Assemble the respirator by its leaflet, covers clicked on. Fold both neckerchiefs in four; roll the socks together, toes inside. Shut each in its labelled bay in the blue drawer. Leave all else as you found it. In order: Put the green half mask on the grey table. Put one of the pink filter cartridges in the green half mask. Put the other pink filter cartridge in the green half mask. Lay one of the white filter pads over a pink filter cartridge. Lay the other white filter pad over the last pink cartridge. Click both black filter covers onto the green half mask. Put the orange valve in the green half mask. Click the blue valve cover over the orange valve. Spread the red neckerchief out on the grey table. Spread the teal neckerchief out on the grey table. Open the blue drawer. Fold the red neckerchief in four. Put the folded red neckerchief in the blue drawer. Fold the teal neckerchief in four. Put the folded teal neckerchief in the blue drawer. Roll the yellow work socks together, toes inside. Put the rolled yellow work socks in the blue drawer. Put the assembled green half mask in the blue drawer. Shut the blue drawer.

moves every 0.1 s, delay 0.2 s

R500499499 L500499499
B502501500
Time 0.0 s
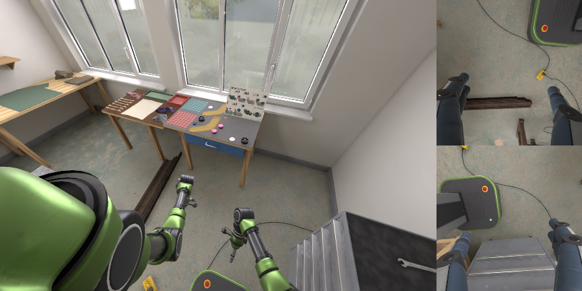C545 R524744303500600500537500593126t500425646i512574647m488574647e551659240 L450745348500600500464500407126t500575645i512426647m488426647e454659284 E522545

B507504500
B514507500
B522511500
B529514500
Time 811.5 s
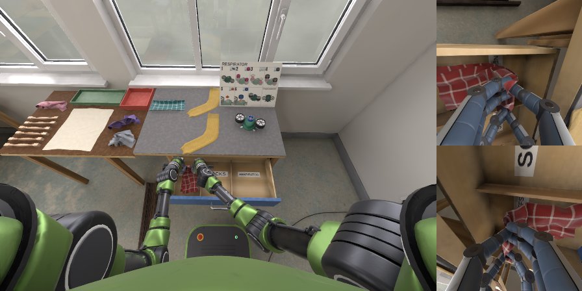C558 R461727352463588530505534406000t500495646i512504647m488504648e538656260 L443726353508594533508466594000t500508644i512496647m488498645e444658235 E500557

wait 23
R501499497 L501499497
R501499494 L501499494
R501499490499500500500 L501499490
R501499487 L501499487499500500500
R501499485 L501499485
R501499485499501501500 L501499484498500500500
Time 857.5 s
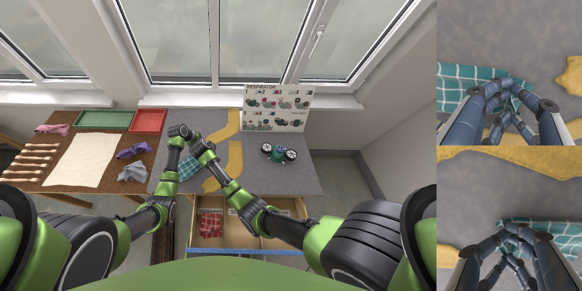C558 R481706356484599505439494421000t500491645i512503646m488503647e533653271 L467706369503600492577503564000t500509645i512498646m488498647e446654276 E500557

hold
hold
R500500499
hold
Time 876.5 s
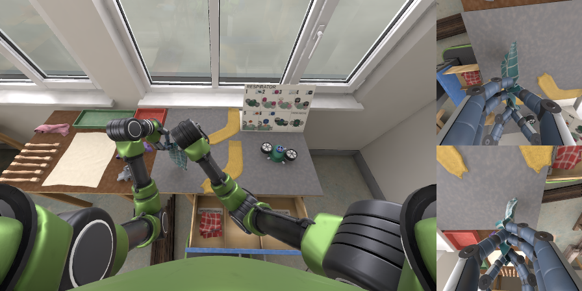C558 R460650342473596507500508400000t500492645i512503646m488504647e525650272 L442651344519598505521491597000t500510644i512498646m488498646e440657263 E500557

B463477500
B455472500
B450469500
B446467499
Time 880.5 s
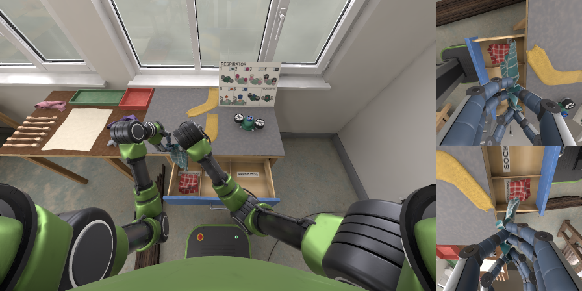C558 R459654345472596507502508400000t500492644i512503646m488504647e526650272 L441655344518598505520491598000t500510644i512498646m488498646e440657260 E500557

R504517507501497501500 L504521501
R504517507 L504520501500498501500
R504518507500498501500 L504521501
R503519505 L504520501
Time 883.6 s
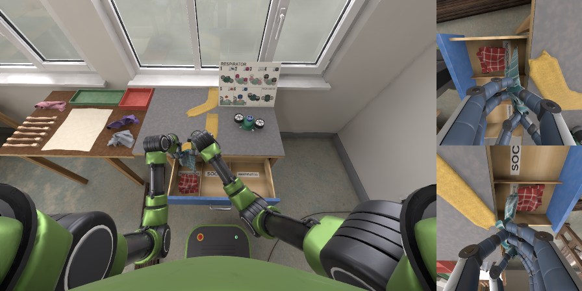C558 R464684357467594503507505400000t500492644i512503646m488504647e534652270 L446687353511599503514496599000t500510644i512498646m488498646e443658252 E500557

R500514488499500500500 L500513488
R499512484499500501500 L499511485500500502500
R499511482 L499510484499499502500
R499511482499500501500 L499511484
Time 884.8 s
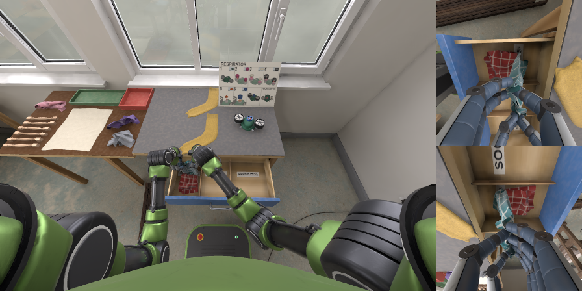C558 R462698343465594499506502400000t500492644i512503646m488504647e539656261 L444701340507600500514499599000t500510644i512498646m488498646e444658238 E500557

R498513483499499500500 L498512486499500501500
R498513483 L498513486499500502500
R498512484499500501500 L498513486
R499513484498500501500 L499513485499500501500
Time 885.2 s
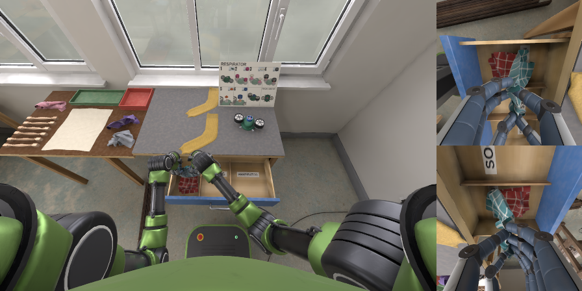C558 R461702338465593498507501400000t500492644i512503646m488504647e541657258 L444704336506600499514500599000t500510644i512498646m488498646e444658233 E500557

R499514484 L499512485499500501500
R499514484498500500500 L499512485498500501500
R498513485498500500500 L498513485
R498513484497500500500 L498513486498500500500
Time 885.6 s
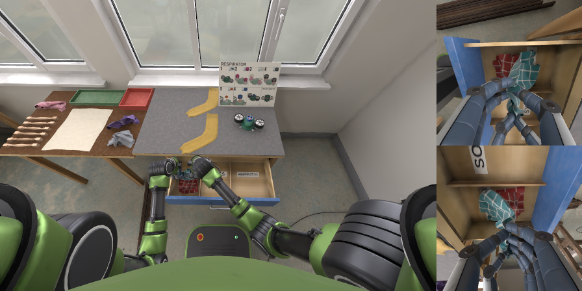C558 R461707333464593497507499400000t500492644i512503646m488504647e542657255 L443709331505600498514502599000t500510644i512498646m488498646e444657229 E500557

R499513484 L498512486498500500500
R499513484498500500500 L499512485497500500500
R499513485498500500500 L499513485
R499512486498500500500 L498512487498500501500
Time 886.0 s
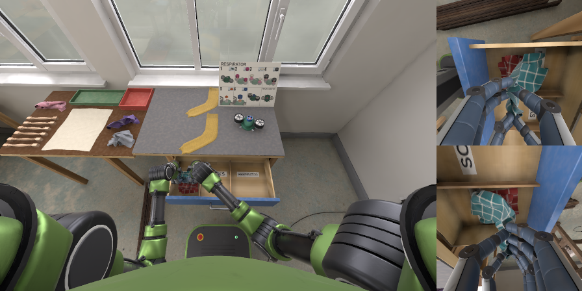C558 R460713327464593494507496400000t500492645i512503646m488504647e544657253 L442714326505600495514505599000t500510644i512498646m488498646e445657226 E500557

R499511487498500500500 L498511488498500501500
R499509489498500500500 L499508490
R499507492 L499506492499500500500
R500504495
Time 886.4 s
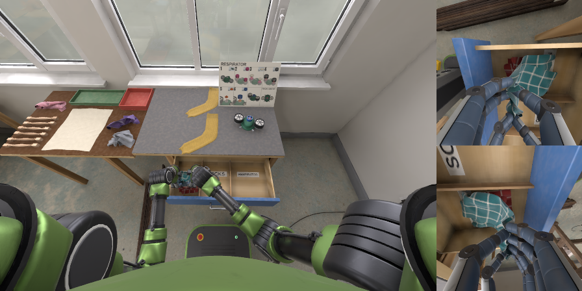C558 R459716323464593492507494400000t500492645i512503646m488503647e544658252 L442718323504600493514507599000t500510644i512498646m488498646e445656223 E500557

hold
hold
L501500499
hold
hold
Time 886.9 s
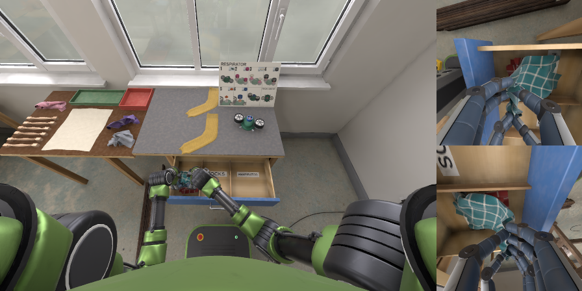C558 R459717322464593491507493400000t500492645i512503646m488503647e545658252 L442719322504600492514507599000t500510644i512498646m488498646e445656223 E500557

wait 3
R501496501 L501496501
R501492504501500500500 L501492504501500500500
R501487507502500500500 L502488507
R502485509 L502485509502500500500
R502483511502500500500 L502483510502500500500
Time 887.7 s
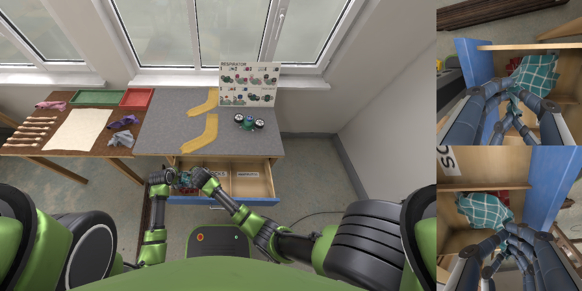C558 R459715324464593492507494400000t500492645i512503646m488503647e544658252 L442717323504600493514507599000t500510644i512498646m488498646e445656224 E500557

R502482512503500500500 L502482510503500499500
R502481512 L503482511
R502480512503500500500 L503481511503500499500
R502480512 L503482511
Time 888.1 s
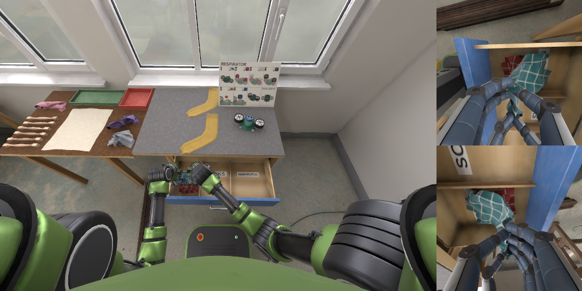C558 R460709328464593494507496400000t500492645i512503646m488503647e544658253 L442711327505600496514504599000t500510644i512498646m488498646e445657226 E500557

R502481512503500500500 L502482511503500500500
R502481513 L502482512
R503482514502499499500 L502482512502500499500
R502483515502500499500 L502483513
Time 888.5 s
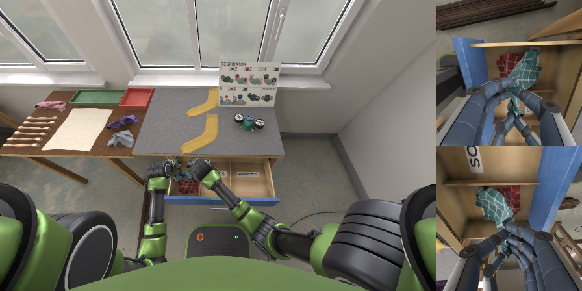C558 R461703332464593497507499400000t500492644i512503646m488504647e542657255 L443705331505600498514501599000t500510644i512498646m488498646e444657228 E500557

R502483516 L502483514501500498500
R502483516502500499500 L502484514
R502483515 L502484514501500498500
R502483515501500499500 L502484513
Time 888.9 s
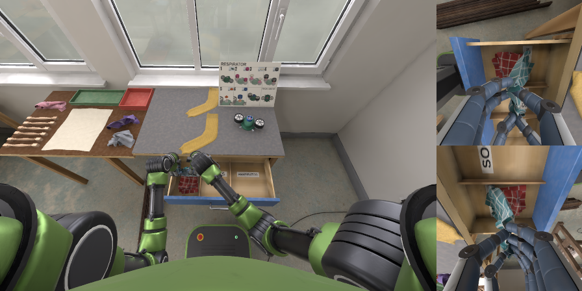C558 R461697338465594499507501400000t500492644i512503646m488504647e540656258 L444700336507600500514499599000t500510644i512498646m488498646e444658233 E500557

R502483516501500499500 L502483514501500498500
R502483516501500499500 L502484514
R502483516501500499500 L502484514501500498500
R502483515501500499500 L502484513
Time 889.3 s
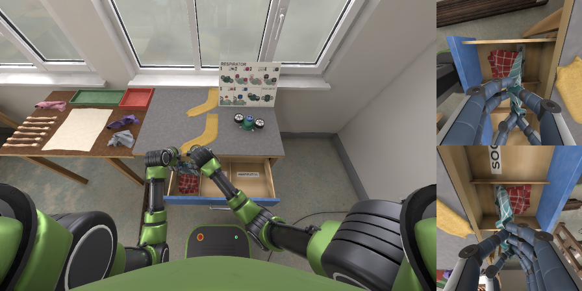C558 R462692343466594500507502400000t500492644i512503646m488504647e538655262 L444694341509600501514498599000t500510644i512498646m488498646e444658239 E500557

R502484516501500499500 L502484514501500498500
R502484517502500499500 L502485514
R502486518 L502486516501500499500
R502486519 L502487516501500499500
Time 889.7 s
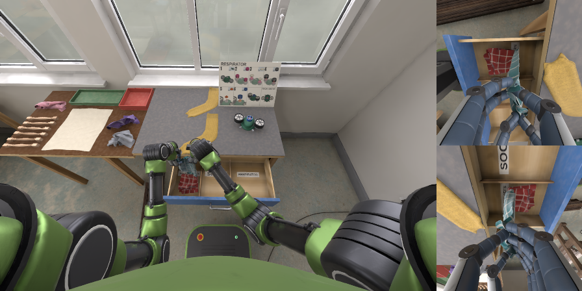C558 R462687349468595501507503400000t500492644i512503646m488504647e535654266 L445689346511599502514497599000t500510644i512498646m488498646e443658245 E500557

R502487519501500499500 L503487517
R502487520 L503487516501500499500
R502489519501500499500 L502488516501500499500
R501493518 L502493515501500499500
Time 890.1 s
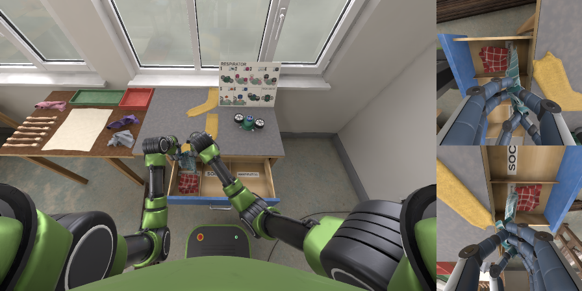C558 R463682356469595502507504400000t500492644i512503646m488504647e533652271 L445685352512599502514496599000t500510644i512498646m488498646e443658251 E500557

R501498515 L502498515
R501501513501500500500 L502501512
R502502509 L501502509
R502501505 L501501505
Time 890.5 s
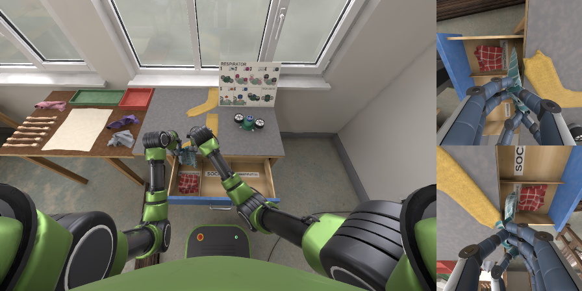C558 R463681362469595502507505400000t500492644i512503646m488504647e531650275 L446684357513599503514495599000t500510644i512498646m488498646e442658256 E500557

R501500502
hold
hold
hold
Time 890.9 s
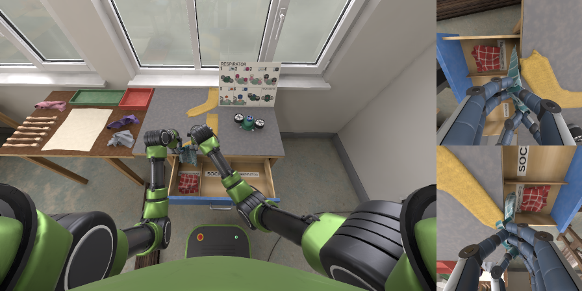C558 R463682363469595503507505400000t500492644i512503646m488504647e531650275 L446684358513599503514495599000t500510644i512498646m488498646e442657257 E500557

hold
hold
hold
hold
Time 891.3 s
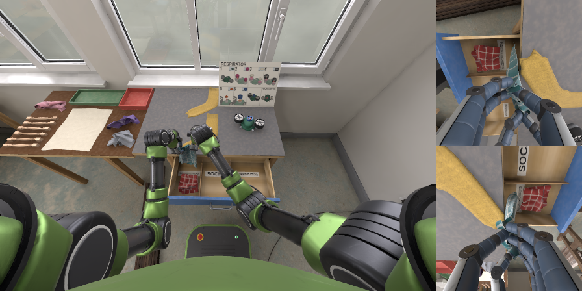C558 R463682363469595503507505400000t500492644i512503646m488504647e531650275 L446684358513599503514495599000t500510644i512498646m488498646e442657257 E500557

L500500499
hold
hold
hold
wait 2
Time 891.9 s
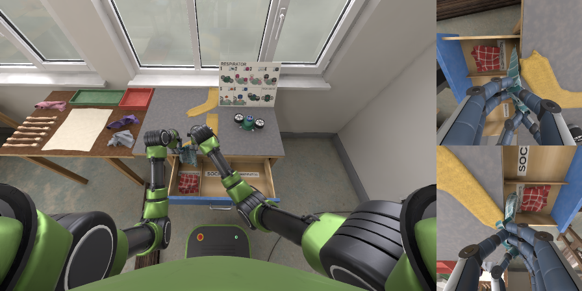C558 R463682363469595503507505400000t500492644i512503646m488504647e531650275 L446684358513599503514495599000t500510644i512498646m488498646e442657257 E500557

hold
hold
hold
hold
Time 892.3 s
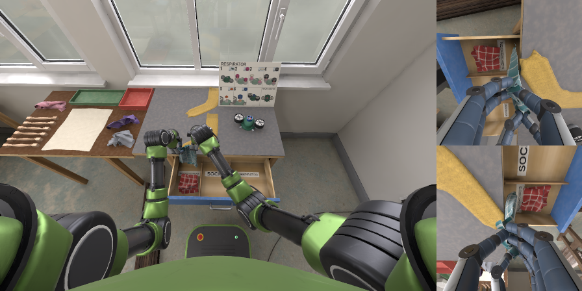C558 R463682363469595503507505400000t500492644i512503646m488504647e531650275 L446684358513599503514495599000t500510644i512498646m488498646e442657257 E500557

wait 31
R501502497 L501502497
R500506494500500501500 L500505494500500501500
R500510490 L500510490
R500512487500501502500 L499512487501500502500
R500511484 L499511484
R500507481499500501500 L499507482500500501500
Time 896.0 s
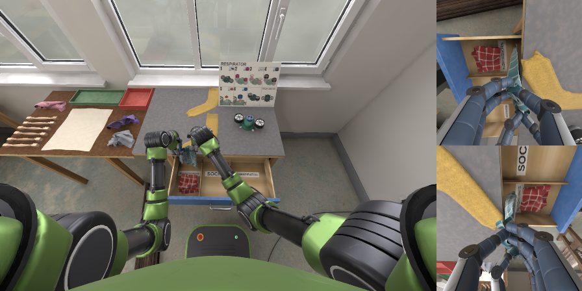C558 R463684361468595503507505400000t500492644i512503646m488504647e532651273 L446687356512599503514495599000t500510644i512498646m488498646e443658254 E500557

R500504479 L499504479
R499503477498500500500 L499502478
R499502477 L499502478499500501500
R499501476 L499502478
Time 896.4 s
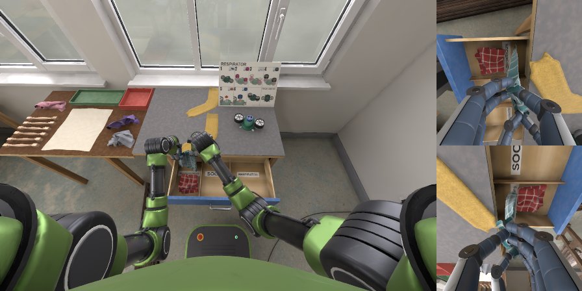C558 R463687355468595502507505400000t500492644i512503646m488504647e534653269 L445689350511599503514495599000t500510644i512498646m488498646e443658247 E500557

R499501476499500500500 L499502478498500500500
R499501476 L499502477498500500500
R499501477498500500500 L498501478
R499502477 L498502478
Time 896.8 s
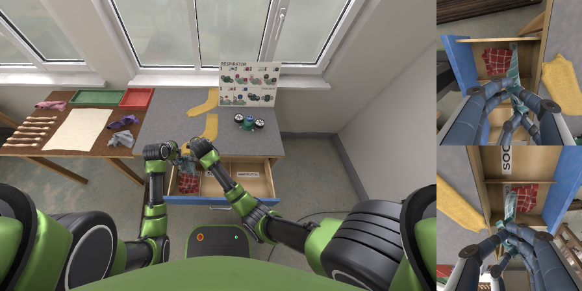C558 R462688347468595501507503400000t500492644i512503646m488504647e536655264 L445690343511599502514496599000t500510644i512498646m488498646e443658241 E500557

R499505478498500500500 L498505479499500501500
R499508479498500501500 L499508481498500501500
R499512480498500501500 L499511482497500501500
R499513481497500501500 L499512484497500501500
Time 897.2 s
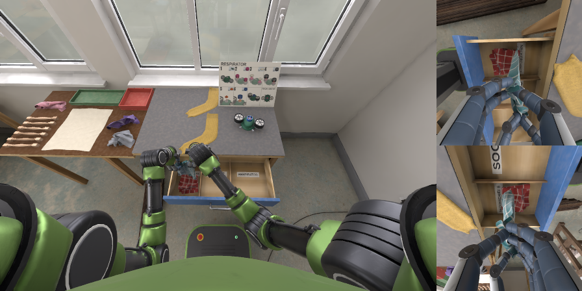C558 R461689339468595499506501400000t500492644i512503646m488504647e538656260 L444692335510599500514498599000t500510644i512498646m488498646e444658234 E500557

R499514482 L499513484497500501500
R499514481497500501500 L499514484
R499514481 L498514484498500502500
R499515482497500501500 L498515484498500502500
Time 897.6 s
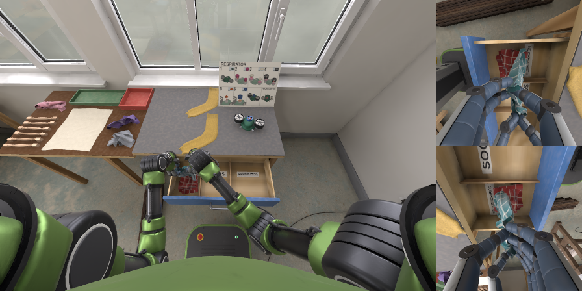C558 R461693334467594496506499400000t500492644i512503646m488504647e540657257 L443696331509600497514501599000t500510644i512498646m488498646e445657230 E500557

R499516483 L499515486498500502500
R499517485497500501500 L499516487498500502500
R499518485 L499517487498500502500
R499518485497500501500 L499517488498500502500
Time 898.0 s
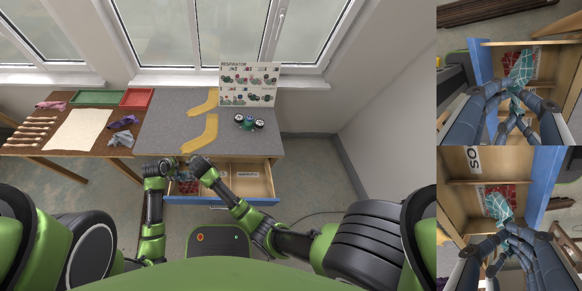C558 R460699328466594494506496400000t500492644i512503646m488504647e542657254 L442701326507600495514504599000t500510644i512498646m488498646e445657226 E500557

R499518485 L499517487498500502500
R499517485498500501500 L499517487498500502500
R499518486498500500500 L499517489498500502500
R499519488497500500500 L499518491497500501500
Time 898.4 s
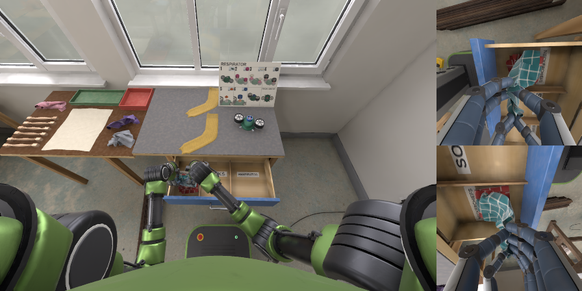C558 R460705323465593491506493400000t500492645i512503646m488503647e544658252 L442707322505600492514507599000t500510644i512498646m488498646e445656222 E500557

R499518491497500500500 L500518493497500501500
R500517493497500500500 L499516494
R500514495 L500513496498500500500
R501511496 L500510497
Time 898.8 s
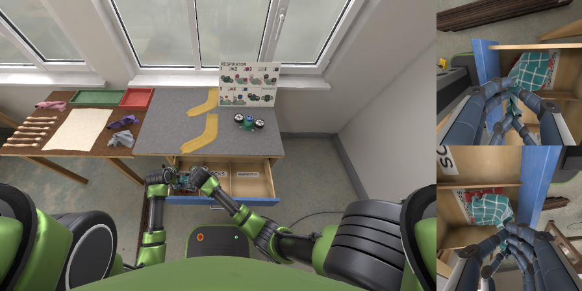C558 R459712319465593488506490401000t500492645i512503646m488503647e545658252 L441713319504599489514510599000t500510644i512498646m488498646e445656222 E500557

R501506497499500500500 L500506498499500500500
hold
hold
hold
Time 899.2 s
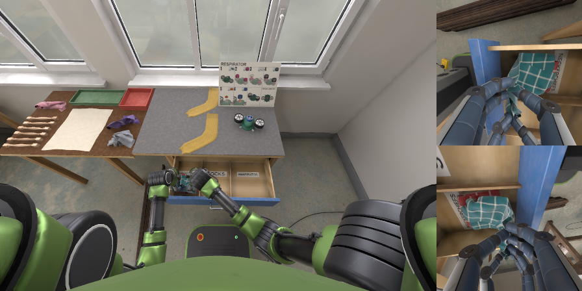C558 R459715318465593486506488401000t500492645i512503646m488503647e545658252 L441717318504599488514512598000t500510644i512498646m488498646e445656222 E500557

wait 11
R500495502501500501500 L501495501501500500500
R500491505502500501500 L501491504
R501485508503500501500 L501485508502500500500
R501482511503499500500 L501481511503500500500
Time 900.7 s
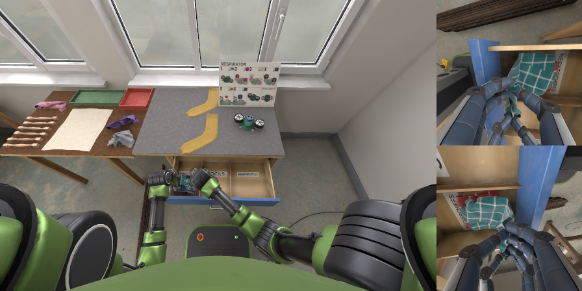C558 R459715319465593487506488401000t500492645i512503646m488503647e545658252 L441716318504599488514512598000t500510644i512498646m488498646e445656222 E500557

R501479512504499500500 L501479512504500500500
R501478513504500500500 L501477512504500500500
R501477514504500501500 L501477513504500499500
R501476514504500500500 L502476513504500499500
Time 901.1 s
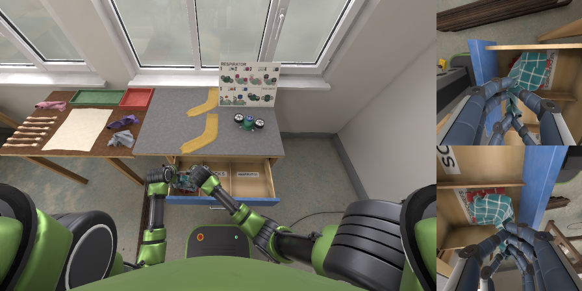C558 R459709323465593490507492401000t500492645i512503646m488503647e544658253 L441710322504600491514508599000t500510644i512498646m488498646e445656224 E500557

R501476514 L502476513503500499500
R501476513503500499500 L502476513503500499500
R501477513503500499500 L501476513503500498500
R501476512503500499500 L501476512
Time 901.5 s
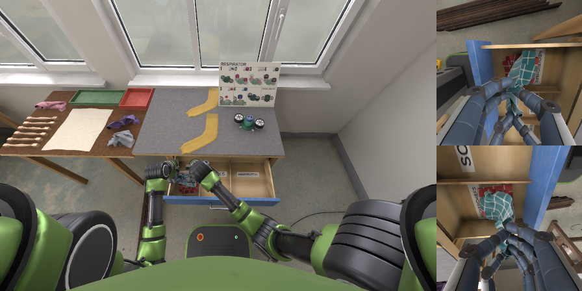C558 R459701328464593494507496400000t500492645i512503646m488503647e542657255 L442702327505600495514504599000t500510644i512498646m488498646e445657227 E500557

R501476512502500498500 L500476512502500498500
R501476512502500498500 L501476512502500498500
R501476513502500498500 L501476512
R501476512502500498500 L501475513502501498500
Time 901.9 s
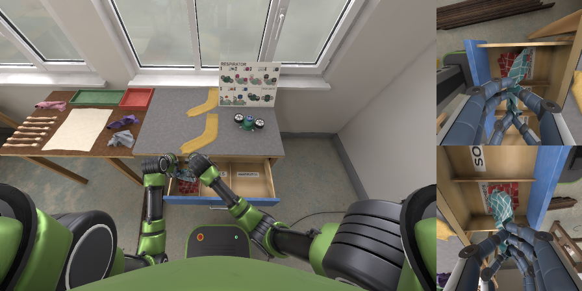C558 R460693332466594496507499400000t500492644i512503646m488503647e540657257 L442694332507600498514501599000t500510644i512498646m488498646e444658232 E500557

R500475510502500498500 L501475510501501498500
R500475507502500498500 L500475508501501497500
R500474502502501499500 L500474502501501498500
R501474497502502499500 L500473497501501498500
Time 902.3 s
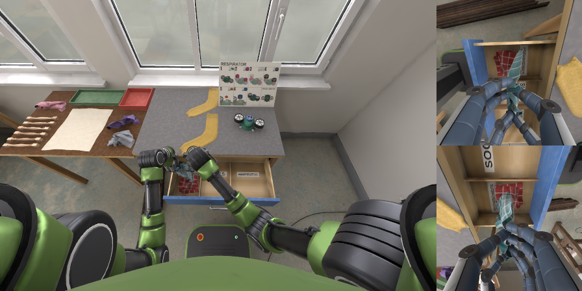C558 R460684337469595499507501400000t500492644i512503646m488503647e537655261 L442685336510600500515499599000t500510644i512498646m488498646e444658238 E500557

R500474493502503499500 L500473494501502499500
R500474492501504499500 L500473493501502499500
R500473492501504499500 L500473493501502499500
R500473492501503499500 L500473493501502499500
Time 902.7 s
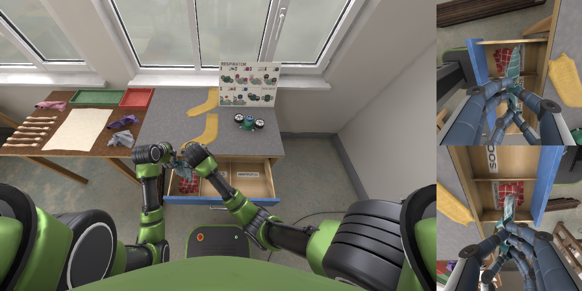C558 R460676336470595501504503400000t500492644i512503646m488503647e535655261 L442677335511599501516497599000t500510644i512498646m488498646e444658240 E500557

R500473492501503499500 L500473492501502499500
R500474492501503499500 L500474492501502499500
R500475492501503499500 L501476493500502499500
R500478493501503499500 L501478494500502499500
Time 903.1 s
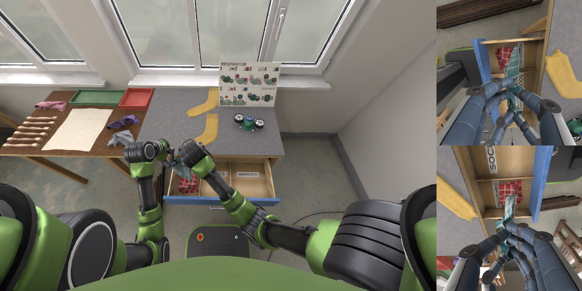C558 R460667333471596504500504400000t500492644i512503646m488503647e533654262 L442668333513599502518495598000t500510644i512498646m488498646e444658242 E500557

R501482495 L500482495500502499500
R501487496500502499500 L500486496
R501492497 L501491497
L501495498
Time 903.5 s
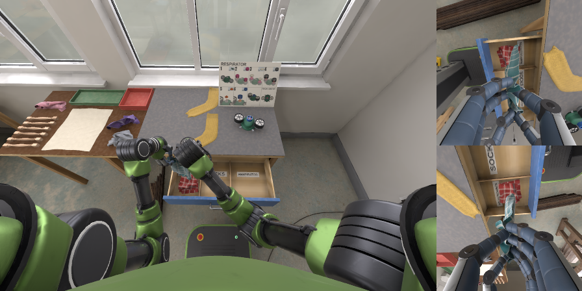C558 R460660332472596506497505400000t500492644i512503646m488503647e531654263 L442661331514599502521495598000t500510644i512498646m488498646e443659245 E500557

hold
hold
hold
R501499499
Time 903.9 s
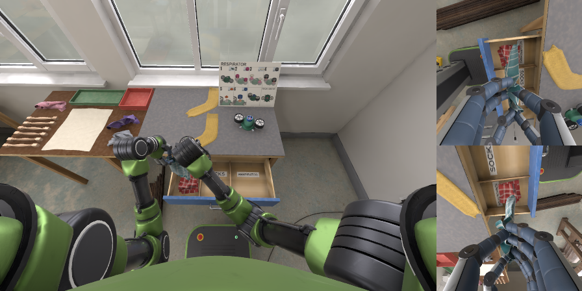C558 R460659331472596506496505400000t500492644i512503646m488503647e530653264 L442660331514599502521495598000t500510644i512498646m488498646e443658246 E500557

B502502500
B507509500
B515520500
B523531500
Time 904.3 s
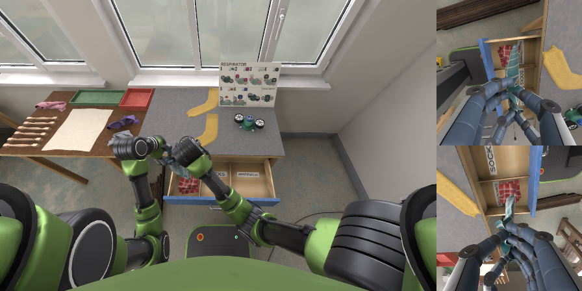C558 R459659332472596506496505400000t500492644i512503646m488503647e528653265 L441660332514599502521495598000t500510644i512498646m488498646e441658247 E500557

B529540500
B534545500
B536548500
B536548500
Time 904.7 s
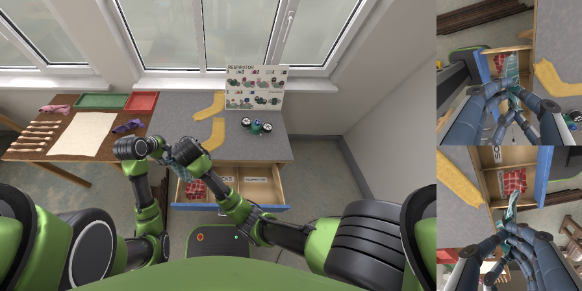C557 R455655336472596506497505400000t500492644i512503646m488503647e526650269 L438656336514599502520495598000t500510644i512498646m488498646e439655251 E500557

B534546500
B530540500
B524533500
B517523500
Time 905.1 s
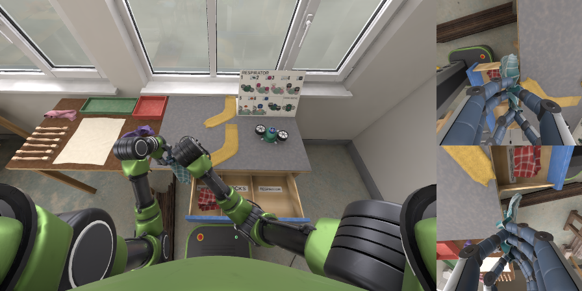C557 R457657336473596506497505400000t500492644i512503646m488503647e528651269 L439658336514599502521495598000t500510644i512498646m488498646e441656250 E500557

B508512500
hold
hold
hold
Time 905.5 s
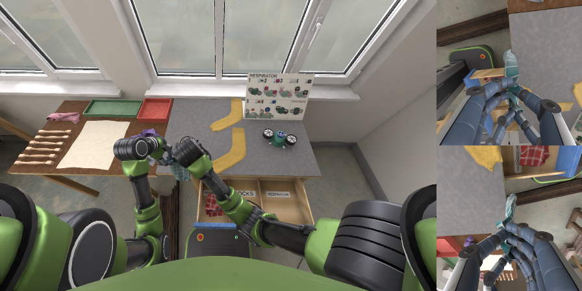C557 R466657333473596506496505400000t500492644i512503646m488503647e537651265 L448658333514599502521495598000t500510644i512498646m488498646e449656247 E500557

hold
hold
hold
hold
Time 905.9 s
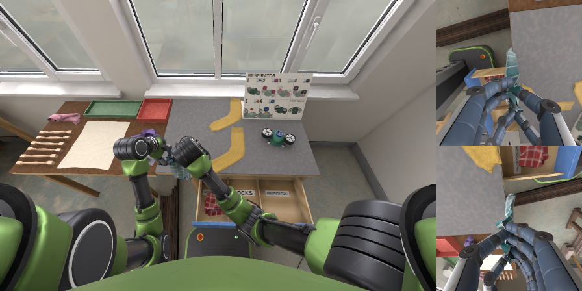C557 R461659334472596506497505400000t500492644i512503646m488503647e532654266 L444660333514599502520495598000t500510644i512498646m488498646e445659248 E500557

hold
hold
hold
hold
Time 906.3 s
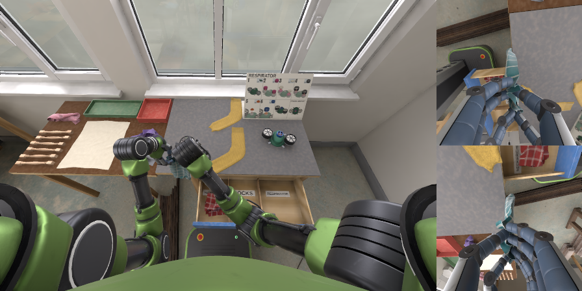C557 R460661335472596506496505400000t500492644i512503646m488503647e530656267 L442662335514599502522495598000t500510644i512498646m488498646e442661249 E500557

hold
hold
hold
hold
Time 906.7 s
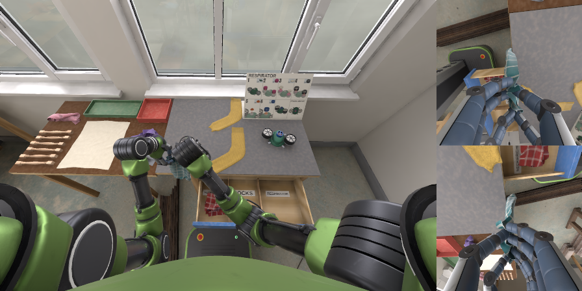C557 R462659333472596506497505400000t500492644i512503646m488503647e533654265 L444660332514599502520495598000t500510644i512498646m488498646e446659247 E500557

hold
hold
hold
hold
